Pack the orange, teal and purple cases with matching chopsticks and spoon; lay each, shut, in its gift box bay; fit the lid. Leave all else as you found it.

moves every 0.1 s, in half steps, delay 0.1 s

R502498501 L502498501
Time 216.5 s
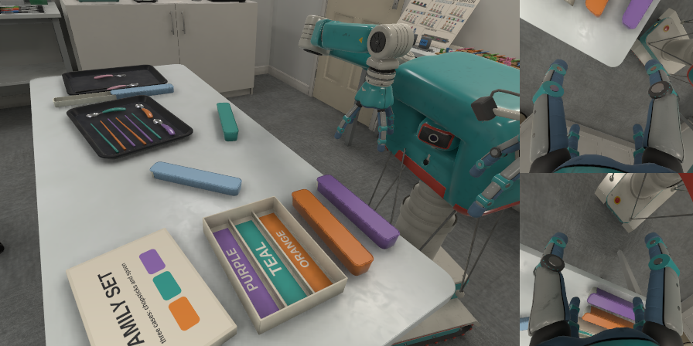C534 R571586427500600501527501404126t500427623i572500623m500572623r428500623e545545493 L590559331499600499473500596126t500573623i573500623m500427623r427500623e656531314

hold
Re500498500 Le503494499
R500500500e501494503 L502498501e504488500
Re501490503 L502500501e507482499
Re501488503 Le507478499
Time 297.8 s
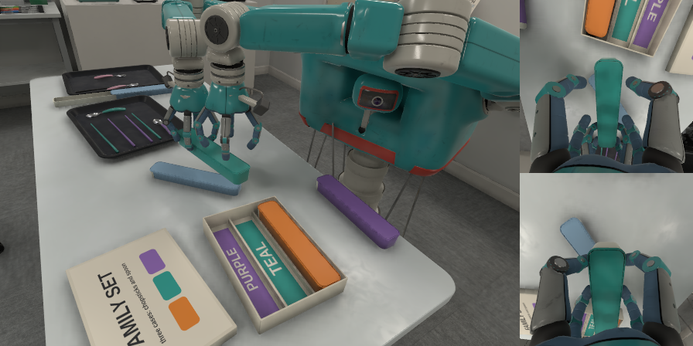C534 R468588411500600500600500500057t500465622i536500622m500535622r465500622e453533482 L489576389500600500500500400074t500544623i544500623m500456623r456500623e558519366

R502496501
Ri469499488r531499488
Ri469499488m500469488r531499488
Ri469499488r531499488 L502500501t500504500i504500501m500496500r496500500 B500500500
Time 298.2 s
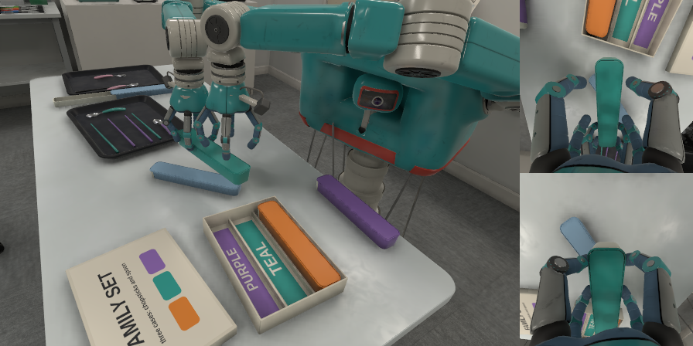C534 R468588411500600500600500500057t500465622i536500622m500535622r465500622e453533482 L490576389500600500500500400074t500544623i544500623m500456623r456500623e558519366

Ri469499488r531499488 L499520502
Ri469499488r531499488 L497538501501502503500i503500500
Ri469499488r531499488 L494544499
Ri469499488r531499488 L498536499
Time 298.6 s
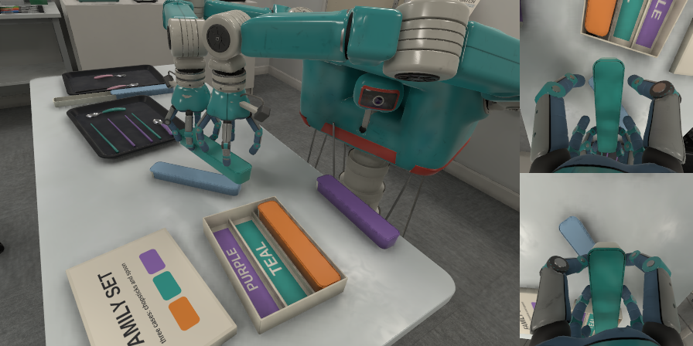C534 R469588411500600500600500500057t500465622i536500622m500535623r465500622e454533482 L490581390499600500499500400081t500547623i547500623m500453623r453500623e558521366

R503496504i469499488r531499488 L503518504
Ri469499488r531499488
Ri469499488r531499488 L500500500
Ri469499488r531499488
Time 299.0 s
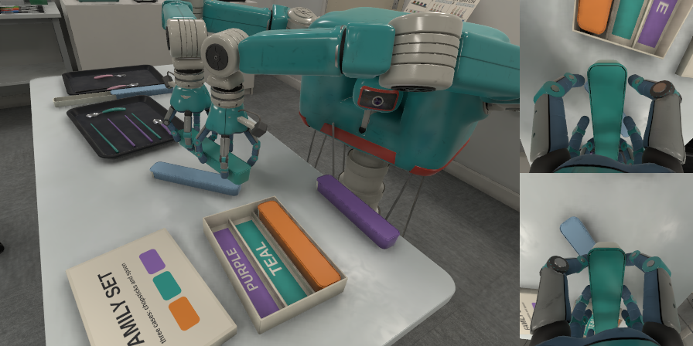C534 R469588411500600500600500500057t500465622i536500622m500535623r465500622e453533482 L489586389499600501499501400081t500547623i547500623m500453623r452500623e557524365

Ri469499488r531499488
Ri469499488r531499488
Ri469499488r531499488 Lt500496500i496500500m500504500r504500500
Ri469499488r531499488 Lt500495500i495500500m500505500r505500500
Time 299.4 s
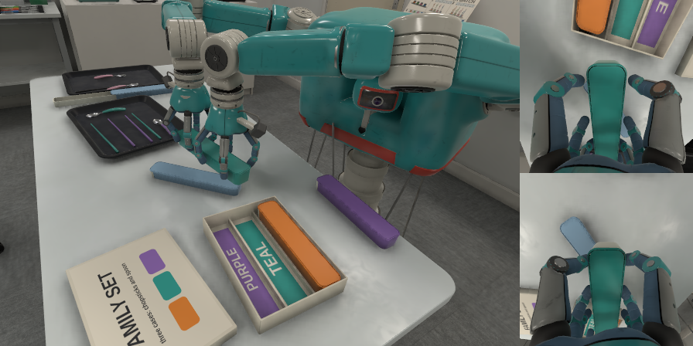C534 R469588411500600500600500500057t500465622i536500622m500535623r465500622e453533482 L489587389499600501499501400081t500547623i547500623m500453623r452500623e557524365

Ri469499488r531499488 Lt500495500i495500500r505500500
Ri469499488m501469488r531499488 Lt500495500i495500500m500505500r505500500
Ri469499488m501469488r531499488 Lt500495500i495500500m500505500r505500500
Ri469499488m501469488r531499488 Lt500495500i495500500m500505500r505500500
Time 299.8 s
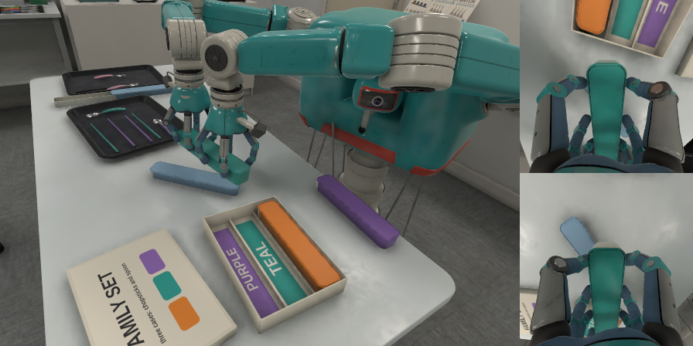C534 R469588411500600500600500500057t500465622i536500622m500535623r465500622e453533482 L489587389499600501499501400071t500542623i542500623m500457623r457500623e557524365

Ri469499488m501469488r531499488 Lt500495500i495500500m500505500r505500500
Ri469499488m501469488r531499488 Lt500500501i495500500m500505500r505500500
Ri469499488m501469488r531499488 Lt500499500i499500500m500502500r501500500
Ri469498487m501469488r531498487 Lt500490497i487500497m500514496r513500497
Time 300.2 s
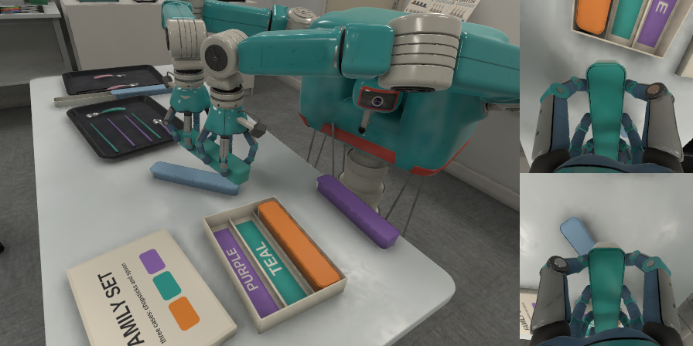C534 R469588411500600500600500500057t500465622i536500622m500535623r465500622e453533482 L489587389499600501499501400063t500538624i538500623m500462624r462500623e557524365

Ri469498487m501469488r531498487 Lt500480494i475500492m500526491r526500492
Ri469498488m501469488r531498488 Lt500475491i467500486m500534486r534500486
Ri469498488m501469488r531498488 Lt500477492i468500487m500532487r532500487
Ri469498488m501469488r531498488
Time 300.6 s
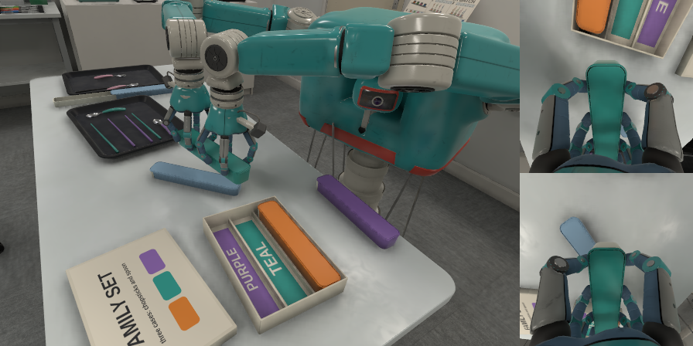C534 R469588411500600500600500500057t500465622i536500622m500535622r465500622e453533482 L489587389499600501499501400057t500535623i536500622m500464623r464500623e557524365

Ri469498487m501469488r531498487 L502496501i469500488
Ri469498487m501469488r531498487
Ri469498488m501469488r531498488
Rt500518494i475498492m501472490r524498492
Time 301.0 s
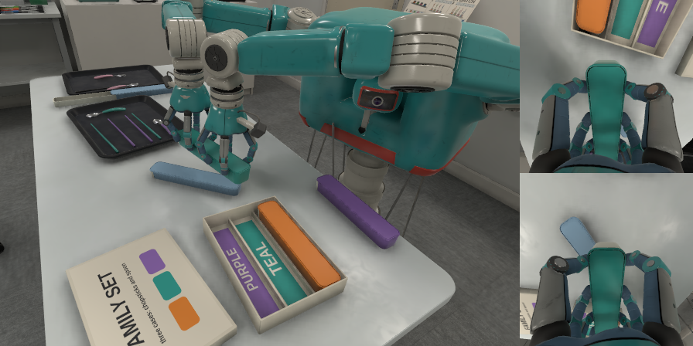C534 R469588411500600500600500500057t500465622i536500622m500535622r465500622e453533482 L489587389499600501499501400057t500535623i535500622m500465623r465500623e557524365

Rt500513498i482498497m501477494r517498497
Rt500496504i510499504m500498503r490499504
Rt500475504i539500499m500520504r462500500
R500498500t500465500i558500485m500531501r442500486
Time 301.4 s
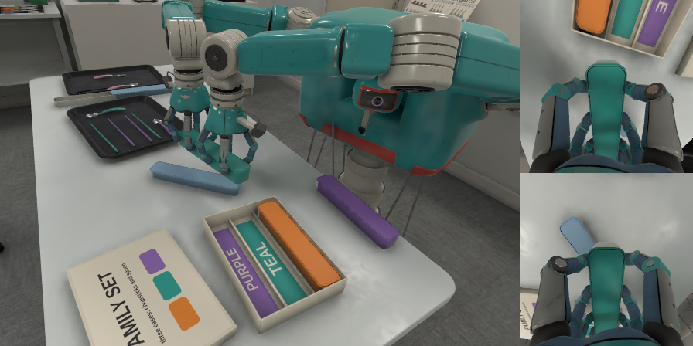C534 R469588411500600500600500500059t500464624i537500624m500536624r463500624e453533482 L489587389499600501499501400057t500535622i535500622m500465623r465500623e557524365

Rt500472497m500533497
Rt500485496r473500485
Rt500493497i511500492m500511497r490500492
Rt500496499
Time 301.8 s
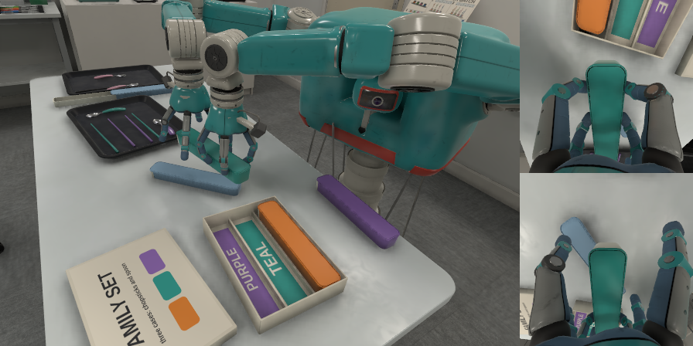C534 R468588411500600500600500500125t500430624i592500612m500568624r408500612e453533482 L489586389499600501499501400057t500535622i535500622m500465623r465500623e557524365

Rr498500498
R500496504t500505501m500495500
R489488517498494499500t500513500m500488500
R475480530496486498500m500488500
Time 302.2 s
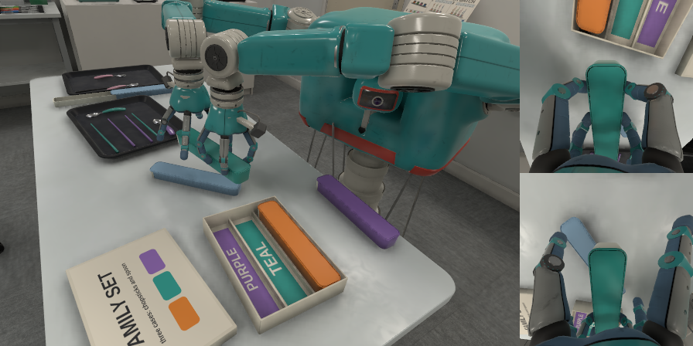C534 R468588411500600500600500500126t500428623i597500608m500572623r406500611e453533482 L489587389499600501499501400057t500535622i535500622m500465623r465500623e557524365

R469474538496482495500t500510499m500489499
R469474538494478495500t500507500m500489500
R476480528489462494500t500506500m500488500
R486486518484446492500t500505500m500488500
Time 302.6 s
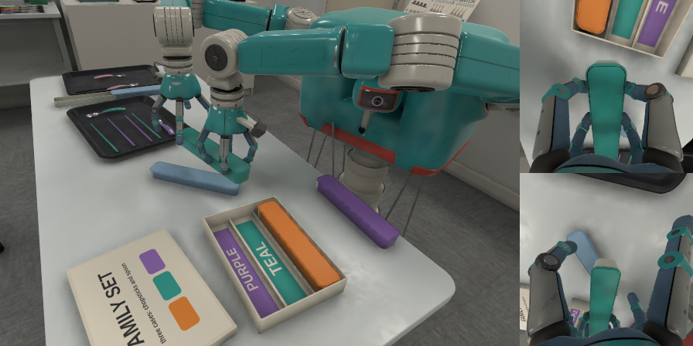C534 R462583418503600497599497513101t500442623i597500608m500556623r406500611e453531492 L489586389499600501499501400057t500535622i535500622m500465623r465500623e557524365

R494490508480436492500t500506500m500488500
R498492504477436492500t500507500m500488500
R501494503480448496500t500508500m500495500
R499496502485462499500t500508500m500495500e501504516
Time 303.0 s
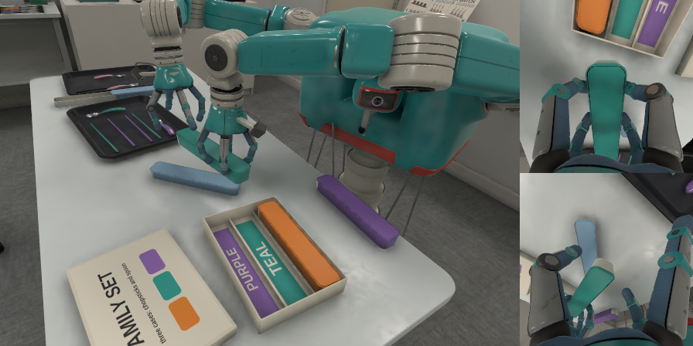C534 R460581420514598486583496556079t500450623i597500608m500542623r406500611e453534500 L489587389499600501499501400057t500535622i535500622m500465623r465500623e557524365

R500496500491480500500t500508500m500497500
Rm500499500
Rt500507499i499500501m500487498r499500499 L502498501
R502496501500500500500t500503500m500499500r498500498
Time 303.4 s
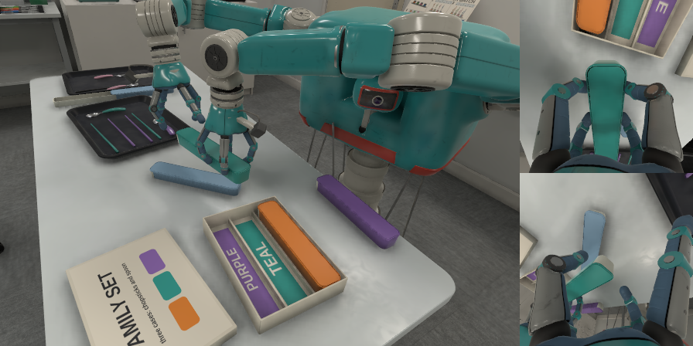C534 R460581420518597481572500570066t500459623i597500608m500538623r406500611e453534502 L489587389499600501499501400057t500535622i535500622m500465623r465500623e557524365

Rt500506499m500492498
Rt500501500m500504500r497500497
Ri500500499
Rm500505501r498500498
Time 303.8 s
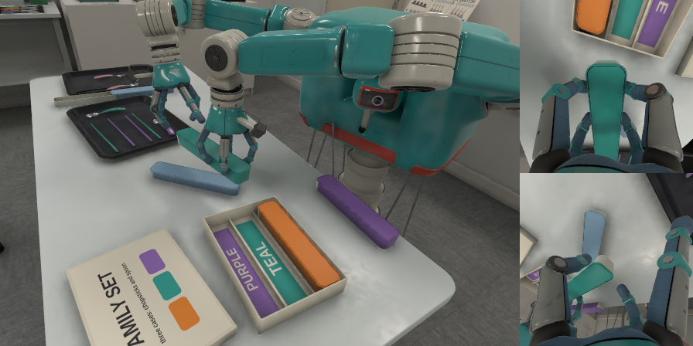C534 R460581420518597481572500570054t500464623i596500609m500532622r407500611e453534502 L489587389499600501499501400057t500535622i535500622m500465623r465500623e557524365

Ri501500499
Ri503500497
R504500502t500504500i503500497m500496500r497500497 Lt500475490i466501485m500535484r535501484
R508514497i502500498 Lt500473489i463501483m500537482r537501482
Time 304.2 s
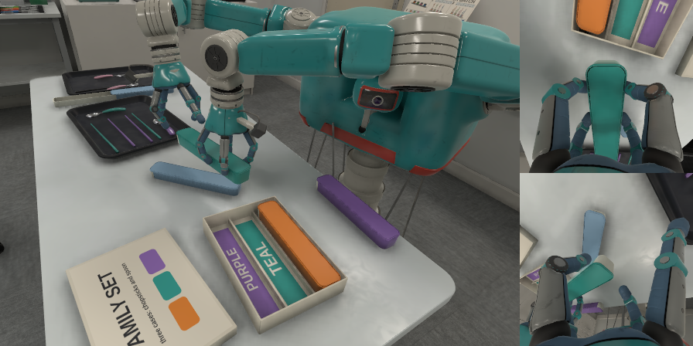C534 R460581420518597481572500570060t500463623i594500611m500536623r407500612e453534502 L489587389499600501499501400057t500535622i535500622m500465623r465500623e557524365

R511530492t500504500m500495500 Li463501483m500538482
R513534489t500504500m500495500
R512530490t500504500m500496500
R507516495t500504500m500496500
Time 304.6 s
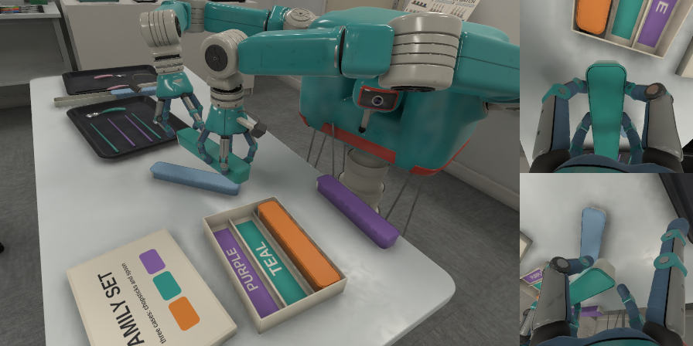C534 R462587418518597481572500570050t500468623i594500611m500531623r408500612e452537500 L489587389499600501499501400056t500535622i535500622m500465623r465500622e557524365

Rt500504500m500496500 Li463501483
R502498501t500504500m500496500 Li463501483
Rt500504500m500496500 Li463501483
Rt500504500m500496500 Li463501483
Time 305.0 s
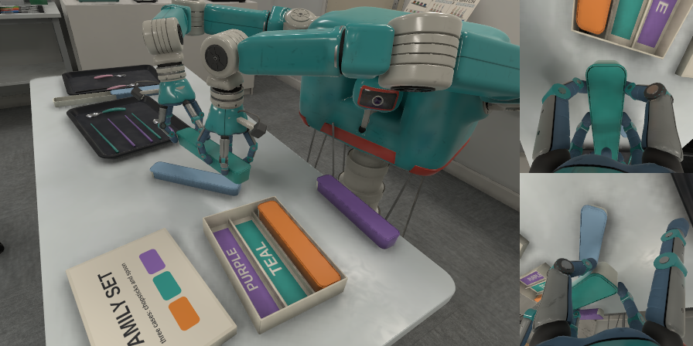C534 R463589417518597481572500570040t500473623i594500611m500527623r408500612e452538500 L489587389499600501499501400056t500535622i535500622m500465623r465500622e557524365

Rt500499500m500495500 Li463501483r538501482
Rt500505498m500493497
Rt500513495i500500499m500482492r499500499
Rt500521490i497500502m500474485r502500501
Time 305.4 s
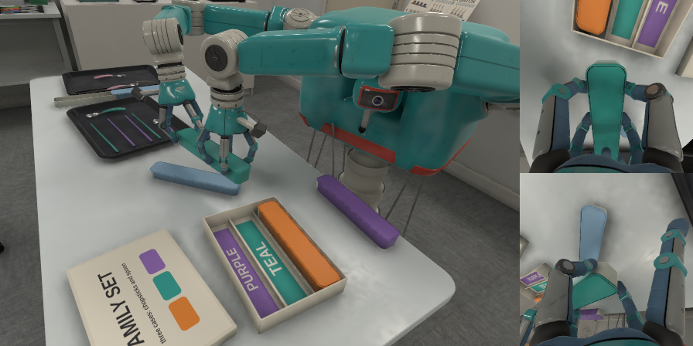C534 R463589417518597481572500570037t500474623i593500611m500524623r408500612e452538500 L489587389499600501499501400056t500535622i535500622m500465623r465500622e557524365

Rt500521490i495500504m500473485r504500503 Li463501483r537501482
Rt500521489i496500503m500472484r504500503
Ri497500502r502500502
Rt500518491m500475487r501500501 Li463501483r537501482
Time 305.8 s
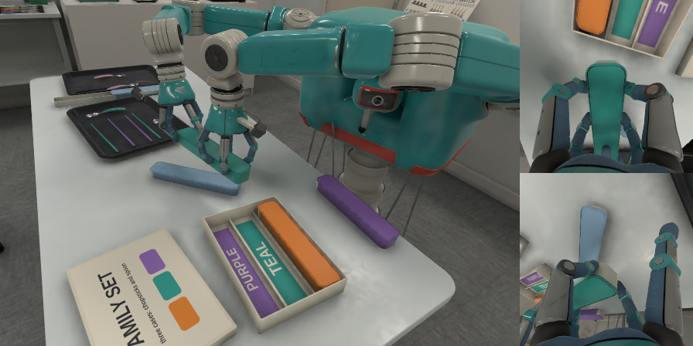C534 R463589417518597481572500570033t500477622i587500616m500523622r414500617e452538500 L489587389499600501499501400056t500535622i535500622m500465623r465500622e557524365

Rt500514494i499500501m500480491r501500501 Li463501483r537501482
Rt500516493m500477489 Li463501483r537501482
Rt500519491m500473486 Li463501483r537501482
Rt500523488m500468481 Li463501483r537501482
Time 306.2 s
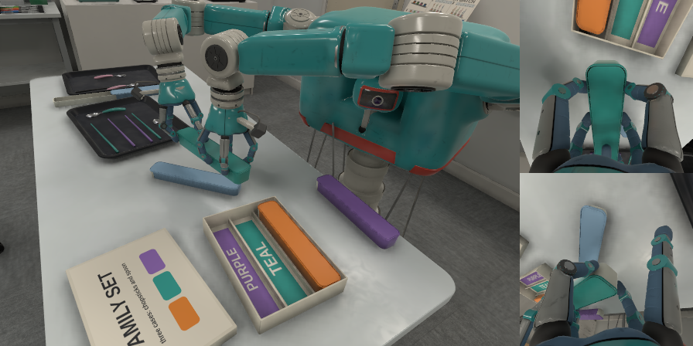C534 R463589417518597481572500570033t500477622i584500618m500523622r415500618e452538500 L489587389499600501499501400056t500535622i535500622m500465623r465500622e557524365

Rt500525486m500466478 Li463501483r537501482
Rt500526485m500465477 Li463501483r537501482
R501496503 L503496499i463501483r537501482
R498496504 L504496497i463501483r537501482
R497498505t500523487m500468480 L506498497i463501483r537501482
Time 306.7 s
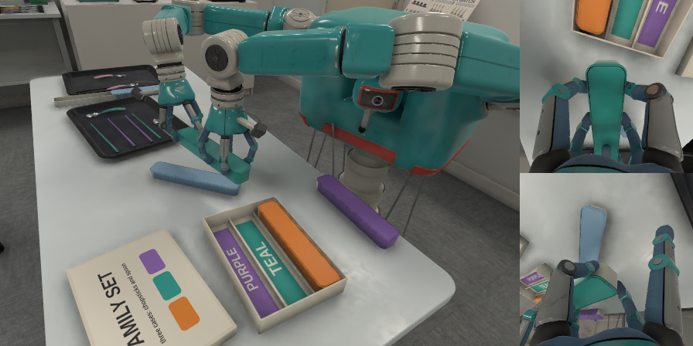C534 R463589417518597481572500570032t500478622i584500618m500523622r415500618e452538500 L489586389499600501499501400056t500535622i535500622m500465623r465500622e557524364

R494498508t500517492i499500500m500475488 L508498493498500499500i463501482r537501481
R486496518t500511495m500483493r501500501 L517498484i463501482r537501481
R476496528i499500500 L526498475i463501483r537501482
R470496536i496500502 L533498468i463501483r537501482
